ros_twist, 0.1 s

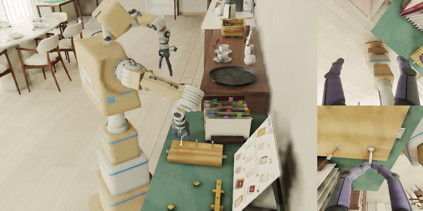R 277 -272 63, 21 29 -93, -80 60 1, 1, tips 0 -9 146, 0 8 146. L 394 110 304, 0 0 -100, 0 -100 0, 126, tips 0 75 146, 0 -74 147. Base. Camera -400 -1429 1007, 38 79 -48, 89 -46 -6

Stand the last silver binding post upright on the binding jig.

right_twist: {linear: {x: -0.013, y: -0.015, z: 0.010}, angular: {x: 0.43, y: -0.35, z: -0.01}}
right_gripper: {position: 0.000}
right_thumb: {thumb_x: 0.000, thumb_y: 0.000, thumb_z: 0.000}
right_index: {index_x: 0.000, index_y: 0.000, index_z: 0.000}
left_twist: {linear: {x: 0.000, y: 0.000, z: 0.000}, angular: {x: 0.00, y: 0.00, z: 0.00}}
left_gripper: {position: 0.126}
left_thumb: {thumb_x: 0.000, thumb_y: 0.000, thumb_z: 0.000}
left_index: {index_x: 0.000, index_y: 0.000, index_z: 0.000}
cmd_vel: {linear: {x: 0.000, y: 0.000}, angular: {z: 0.00}}
